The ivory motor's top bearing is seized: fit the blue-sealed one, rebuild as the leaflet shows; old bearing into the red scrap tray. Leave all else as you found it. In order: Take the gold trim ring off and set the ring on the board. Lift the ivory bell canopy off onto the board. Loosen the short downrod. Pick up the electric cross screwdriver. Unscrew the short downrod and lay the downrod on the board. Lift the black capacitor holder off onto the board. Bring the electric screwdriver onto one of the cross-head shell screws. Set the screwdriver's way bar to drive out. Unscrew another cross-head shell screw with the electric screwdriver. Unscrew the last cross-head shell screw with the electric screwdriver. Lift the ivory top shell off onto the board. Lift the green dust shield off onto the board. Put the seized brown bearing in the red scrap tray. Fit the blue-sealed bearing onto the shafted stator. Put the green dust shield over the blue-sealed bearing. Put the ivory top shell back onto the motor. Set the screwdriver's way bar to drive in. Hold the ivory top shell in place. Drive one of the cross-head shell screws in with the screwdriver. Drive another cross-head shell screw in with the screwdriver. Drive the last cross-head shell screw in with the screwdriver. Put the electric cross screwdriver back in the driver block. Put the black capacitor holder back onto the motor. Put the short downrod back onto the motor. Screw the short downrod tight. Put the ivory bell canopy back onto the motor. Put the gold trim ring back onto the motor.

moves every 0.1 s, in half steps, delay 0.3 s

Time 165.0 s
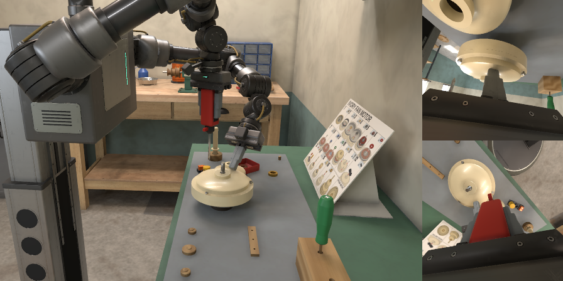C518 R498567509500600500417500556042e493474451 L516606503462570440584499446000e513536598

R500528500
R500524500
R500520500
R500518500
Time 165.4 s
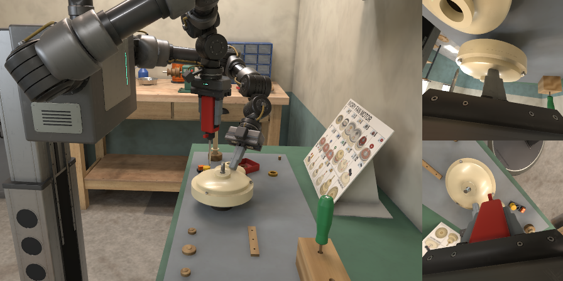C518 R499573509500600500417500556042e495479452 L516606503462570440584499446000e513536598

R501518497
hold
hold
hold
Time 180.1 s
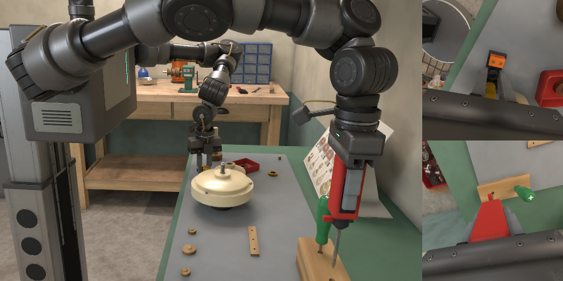C518 R556572389500600499504500600042e493492392 L494628546500600500595500532021e514531596

R497526499 L499406498e497408499
R496528502 L499398498e490402503
R499538503 L502398490e487404496
R498550501e504540487 L503410479500498500500e488414486
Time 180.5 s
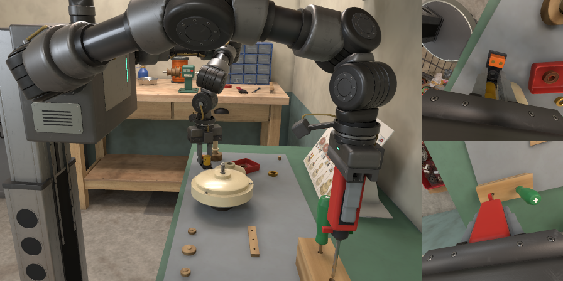C518 R556578389500600500504500600042e494494391 L494616546500600500595500532021e514523596

R500552500 L511438450500494500500
R499548498 L519464423501488502500
R500536500 L526482404501486502500
R500524500e501524493 L527488397500486500500
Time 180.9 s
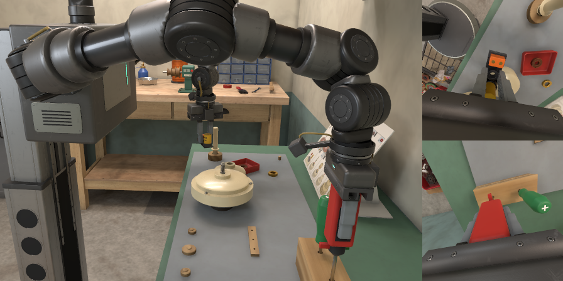C518 R556587389500600499504501600042e495500389 L495597543501600500594500533021e511504595

R498508501 L524490396499486498500
L524488396499486498500
L524488396499486498500e502492407
L525490398497486499500e497494410
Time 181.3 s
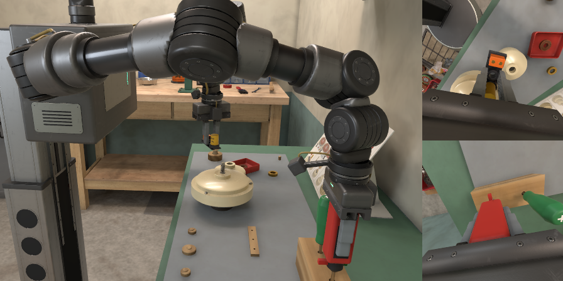C518 R556594389500600500504500600042e496506388 L500593523500600501591500542021e515499578

L524490405497486499500
L520490416500488500500
L514494439500492500500
L508496462
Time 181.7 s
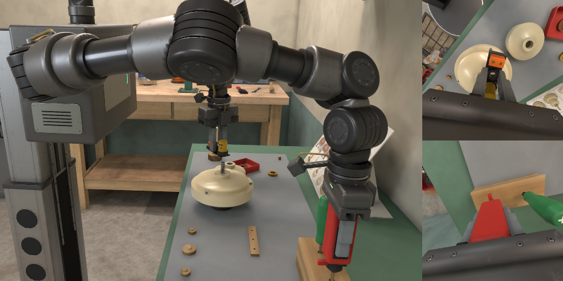C518 R556594389500600500504500600042e496507387 L506591499500600500586500552021e516497555

L504498485497498499500
hold
hold
hold
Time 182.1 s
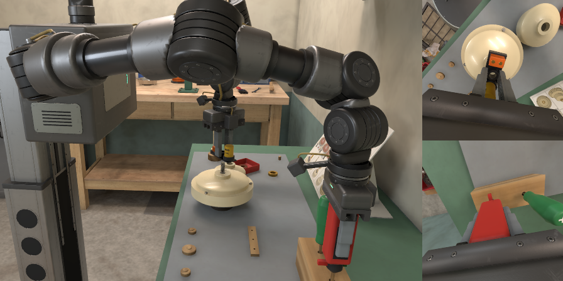C518 R556594389500600500504500600042e496507387 L508590490500600500584500555021e515498547

hold
hold
hold
hold
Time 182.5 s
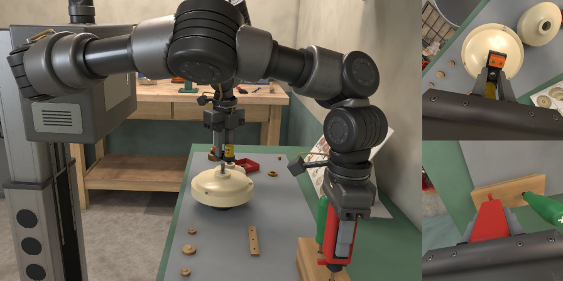C518 R556594389500600500504500600042e496507387 L508590490500600500583500555021e515498547

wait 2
L500506500
L502514499
L502520499
L500520500
